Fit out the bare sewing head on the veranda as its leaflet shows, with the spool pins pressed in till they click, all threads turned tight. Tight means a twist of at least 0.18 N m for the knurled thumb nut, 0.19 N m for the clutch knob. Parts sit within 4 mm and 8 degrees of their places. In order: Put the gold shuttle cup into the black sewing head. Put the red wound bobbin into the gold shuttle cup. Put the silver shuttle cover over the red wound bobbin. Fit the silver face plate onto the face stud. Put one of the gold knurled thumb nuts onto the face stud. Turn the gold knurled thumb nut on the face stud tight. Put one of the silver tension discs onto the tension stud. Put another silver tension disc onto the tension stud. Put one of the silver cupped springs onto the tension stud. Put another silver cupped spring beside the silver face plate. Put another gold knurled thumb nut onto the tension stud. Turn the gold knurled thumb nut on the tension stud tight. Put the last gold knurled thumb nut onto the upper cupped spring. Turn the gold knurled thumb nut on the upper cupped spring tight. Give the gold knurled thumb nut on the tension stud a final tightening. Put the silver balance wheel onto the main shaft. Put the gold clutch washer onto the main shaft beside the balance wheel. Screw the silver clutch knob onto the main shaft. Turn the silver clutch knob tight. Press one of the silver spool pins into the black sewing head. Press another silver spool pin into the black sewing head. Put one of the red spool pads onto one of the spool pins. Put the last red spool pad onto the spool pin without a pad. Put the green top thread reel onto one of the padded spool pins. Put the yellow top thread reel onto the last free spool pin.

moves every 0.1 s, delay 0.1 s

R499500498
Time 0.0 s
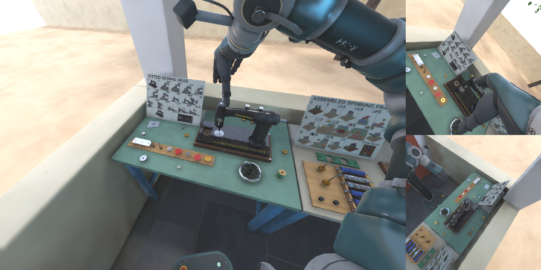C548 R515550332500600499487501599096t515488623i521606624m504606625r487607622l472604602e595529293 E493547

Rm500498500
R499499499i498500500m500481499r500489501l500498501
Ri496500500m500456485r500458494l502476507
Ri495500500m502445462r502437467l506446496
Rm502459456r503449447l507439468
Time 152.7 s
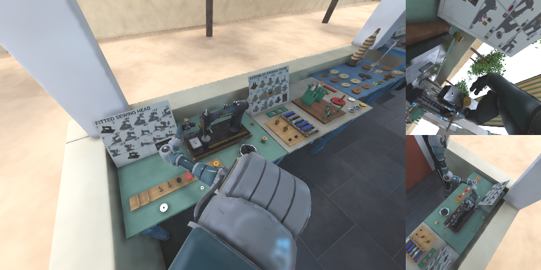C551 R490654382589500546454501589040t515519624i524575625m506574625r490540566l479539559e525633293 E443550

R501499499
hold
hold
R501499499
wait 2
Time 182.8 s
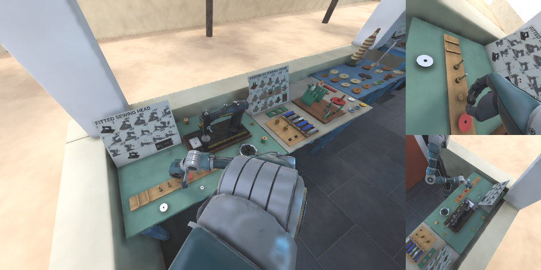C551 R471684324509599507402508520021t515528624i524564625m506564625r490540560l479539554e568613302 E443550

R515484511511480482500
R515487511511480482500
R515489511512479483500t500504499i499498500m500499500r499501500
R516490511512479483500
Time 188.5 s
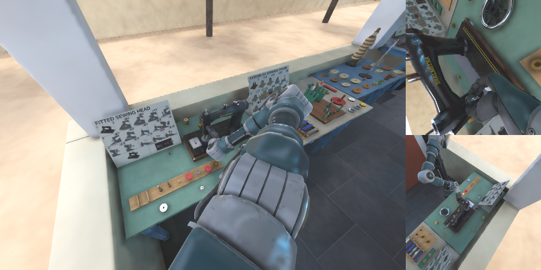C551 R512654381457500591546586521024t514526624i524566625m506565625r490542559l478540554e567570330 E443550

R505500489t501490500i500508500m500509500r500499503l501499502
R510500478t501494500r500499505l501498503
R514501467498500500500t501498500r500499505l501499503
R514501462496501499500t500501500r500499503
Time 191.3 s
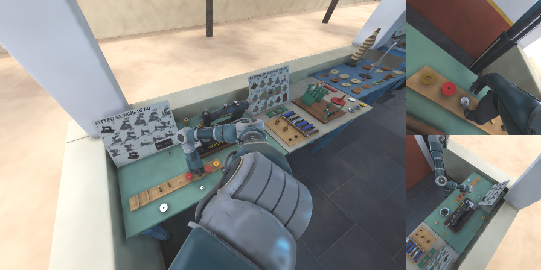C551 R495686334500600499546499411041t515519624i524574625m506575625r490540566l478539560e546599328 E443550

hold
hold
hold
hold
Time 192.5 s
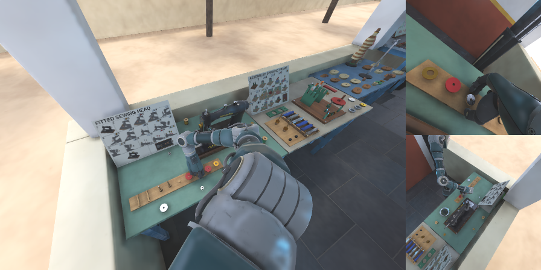C551 R495694334500600499546499411041t515519624i524574625m506575625r490540566l478539560e542604326 E443550

hold
hold
hold
hold
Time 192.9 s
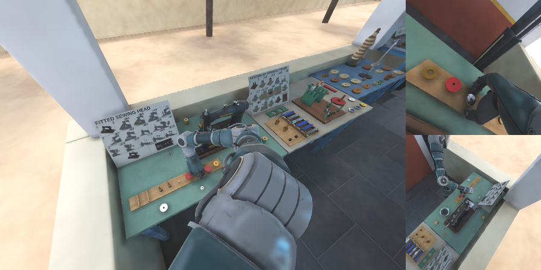C551 R495694334500600499546499411041t515519624i524574625m506575625r490540566l478539560e542604326 E443550

hold
hold
hold
hold
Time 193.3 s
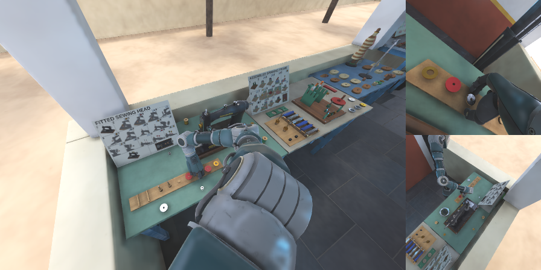C551 R495694334500600499546499411041t515519624i524574625m506575625r490540566l478539560e543604326 E443550

hold
Rt500501500m500499500
Rt500506500i500494500m500494500
Rt500508500i500492500m500492500
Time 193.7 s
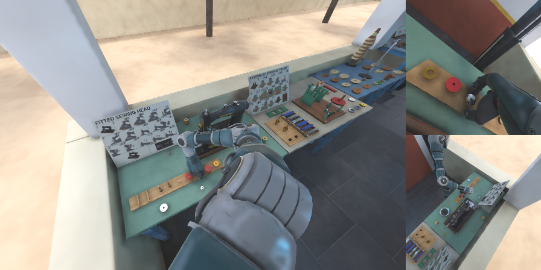C551 R495694334500600499546499411040t515519624i524574625m506574625r490540566l478539560e543604326 E443550

Rt500505499i499498499m500498499r500500499l501500499
Rt500501500i500499500m500498500r500500501l501500500
Rt500503500i500496500m500496500r500500501
Ri500497501m500496501
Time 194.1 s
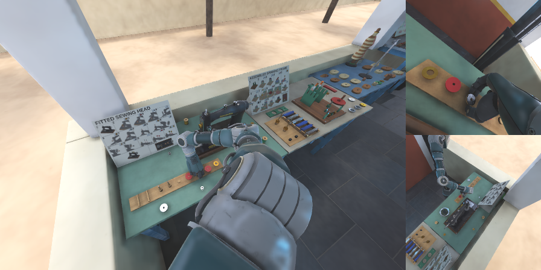C551 R495694334500600499546499411029t515525624i524570625m506569625r490540566l479539559e543604326 E443550

Rt500504500i500496500m500496500
Rt500503499m500498499r500500499
Rt500506498i499497499m500497498r500500497l500500498
hold
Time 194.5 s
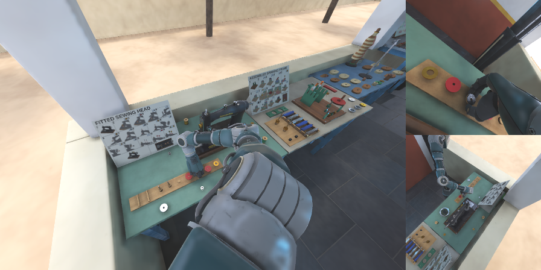C551 R495694334500600499546499411022t515528624i524566625m506565625r490540566l479539559e543604326 E443550

Rt500507499i499497499m500497499r500500497l501500497
Rt500506499r500500497
R501492499i500496499r500500497l501501497
R501482499501500501500t501505499r500500497
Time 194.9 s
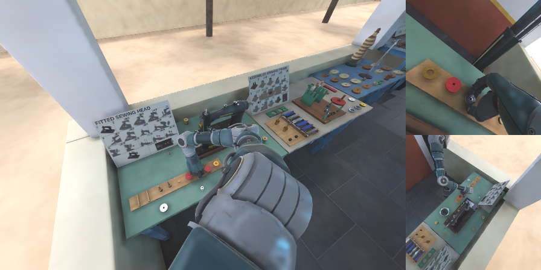C551 R495694334500600499546499411020t515530624i523566625m506564624r490540562l480539556e543603326 E443550

R505471501506500503500
R510465503513500506500r500501497l500501498
R515464504519500509500
R516468505522500511500
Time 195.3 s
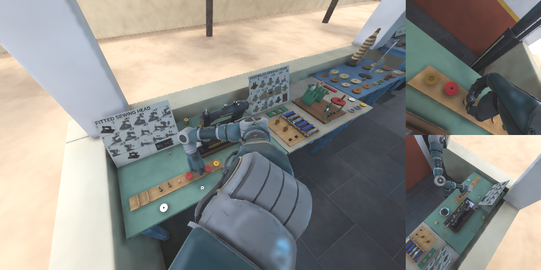C551 R497684335496600508546509412020t515530624i524565625m506563624r490540560l479540554e552595328 E443550

R517473506524500512500
R517477507525500512500m500499500r499501499l500501499
R517480509525499512500
R517481510524499513500
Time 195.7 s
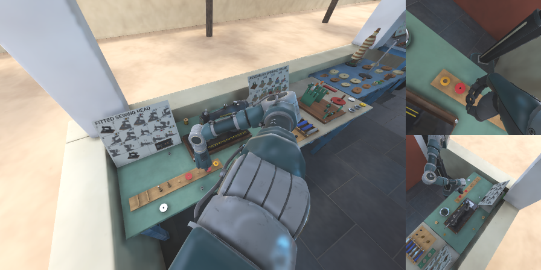C551 R504671341479587545540550423019t515530624i524565625m506563625r490541558l479541552e566565332 E443550

R516483511523499513500
R516486512522500512500
R515488514521500511500
R515488516522500511500
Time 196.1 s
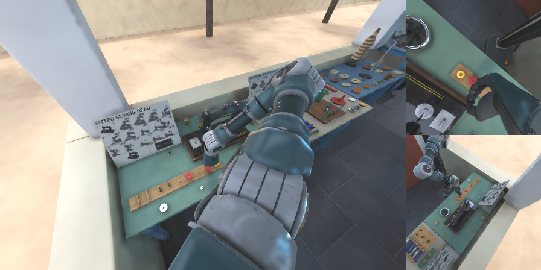C551 R510664346466566568531575442019t515530624i524565625m506563625r490542558l479541552e566550333 E443550

R515489518523500512500
R515489522524500512500
R513489525524500513500
R509490529523500512500
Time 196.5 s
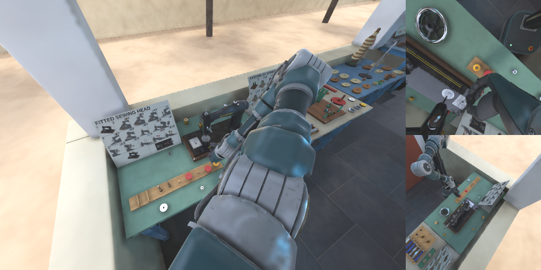C551 R516659355458535584517594469019t515530624i524565625m506563625r490542558l479541552e566547332 E443550

R504492531520499510500
R499495528513499507500
R496496522507500504500
R496498511
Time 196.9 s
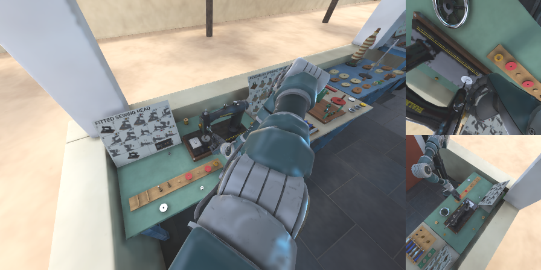C551 R518655367454506589503600495018t515531624i524565625m506563625r490542558l479541552e567551332 E443550

Rt501505499i499496499
hold
Rm500498500
hold
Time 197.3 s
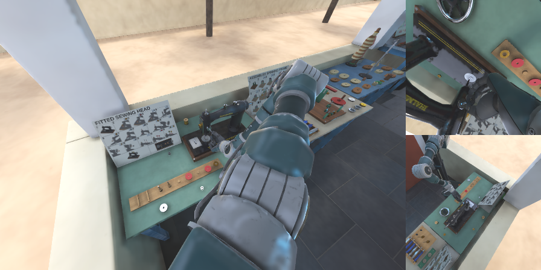C551 R517654371455503589501600497018t515531624i523565625m506563625r490542558l479541552e567552332 E443550

hold
Ri500496499
Rt500503500i500497500l500500501
Rt500502500m499500500r500500501l500499501
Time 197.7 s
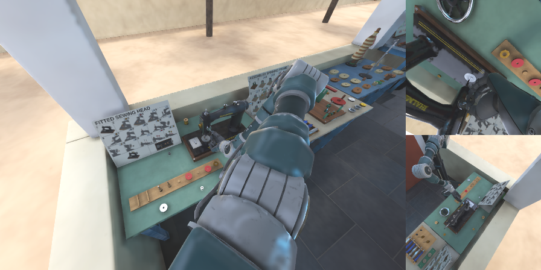C551 R517654371455503589501600497017t515531624i524564625m506562625r490542558l479541552e567552332 E443550

Ri500498500r500500502l500499502
Rt500501499m500501500r500500502l501499502
Ri500499500m501500500r500500503l501499502
Rt501500500r500499503l501499502
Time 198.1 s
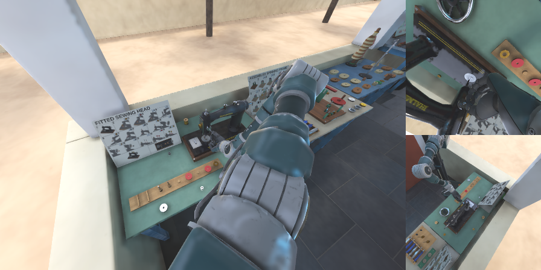C551 R517654371455503589502600497018t515531624i524564626m506563625r490542559l478540554e567552332 E443550

R499499500l500499502
R497498501500502500500r500499502l500500502
R495498502500503500500t499500500i500500499
R496499502r500500502l501500502
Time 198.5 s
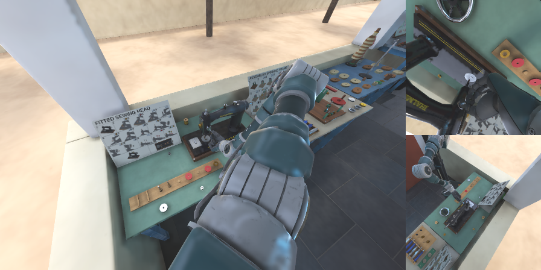C551 R517654371455503589502600497019t516529624i524564626m507563625r490541562l478539556e567552332 E443550

R498499502
R499499502t501501500
R499499501t501503500i499498500
R498500501t501504499m500499499r500500499l500500499
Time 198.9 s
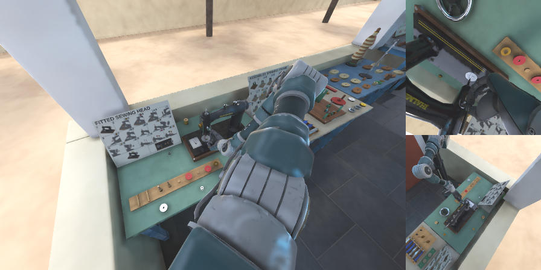C551 R516654372457503590502600497020t515529624i524565625m507563625r490540564l479539558e567553332 E443550

R498500502r500500498l500500498
R496499505t501503499
R495499509
R494499511t501505499i500496499
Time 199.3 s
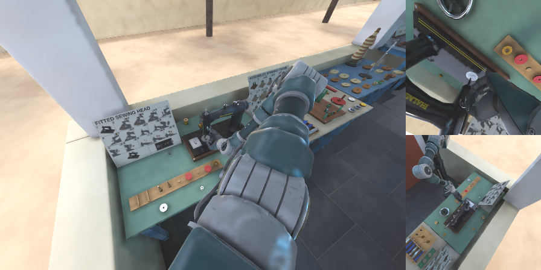C551 R515654374457503590501600497020t515529624i524566625m507563625r490540563l479539557e567553332 E443550

R494499511t500507499m499498500r500501498l500501499
R494499510l500501498
R495500508t500506499r500501498
R497500504t501504499
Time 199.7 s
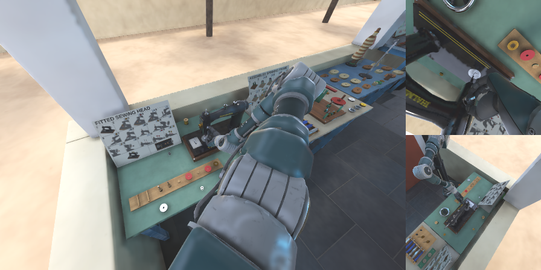C551 R512654379457503590501600497020t515529624i524565625m506563625r490541561l478540555e567555332 E443550

Rt501503499i499497500m500499500
Rt501503499i499498500r500500501l501500501
Rt501502500m501500500
Ri500499500
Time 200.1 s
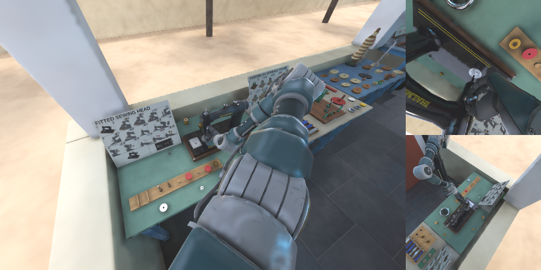C551 R512654380457503590501600497020t515529624i524565626m506563625r490541561l479540555e567555332 E443550

R500499499t500501500m499500500r500500499l500500499
R501499498t500500499i500501500m499501500
Rt500499500i500501500m499501500
Rt500498500i500502500m500502500
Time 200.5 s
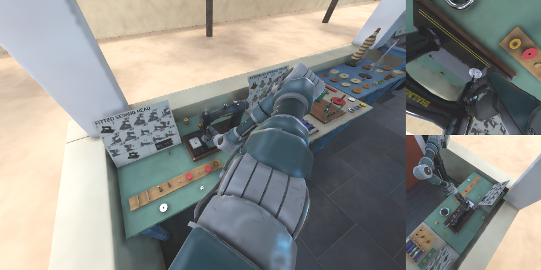C551 R512654380457503590501600497022t515528624i524566626m505563625r490541560l478540554e567555332 E443550

Rt500497500i500503500m500503500
R501499495t500493500i500506500m500508500r500500502l500500501
R505499487t500492500i500507499m501510500r500499503l500500502
R510500476499501500500r500498503
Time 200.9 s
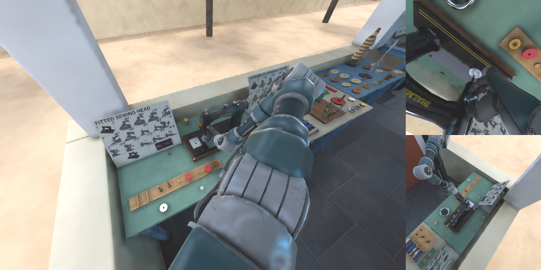C551 R512654379457503590501600497029t515524624i524570626m505567625r490541561l478540554e567555332 E443550

R514501465498503502500r500499503l500500502
R513502460496506504500i500501500
R508504463491511508500r500500502l500500502
R500505469488515511500r500500502
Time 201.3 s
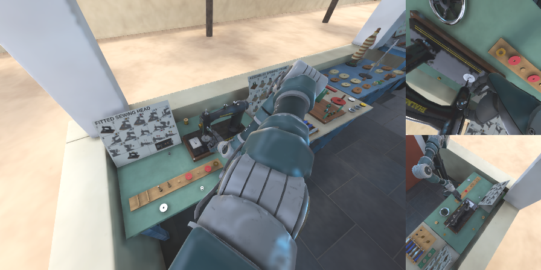C551 R518655365462506592497600492041t515519624i524575625m506575625r490540565l478540557e567553332 E443550

R495506475486518513500
R492507478485520514500l501499501
R490507481484520514500l501499501
R489507483484520514500
